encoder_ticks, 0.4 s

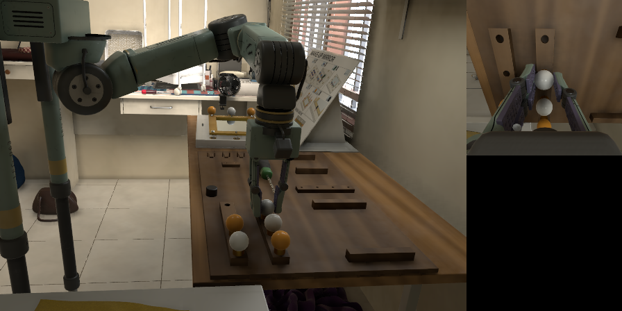R joints -25 108 88 112 73 85 1, 608 -242 54, 0 0 -100, 100 6 0, 27. Torso joints 589. Base. Camera 492 -881 366, 7 94 -33, 100 -6 5
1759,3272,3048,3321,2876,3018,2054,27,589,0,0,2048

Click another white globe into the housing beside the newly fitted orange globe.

1713,3308,2980,3311,2818,3068,2090,0,589,0,0,2048
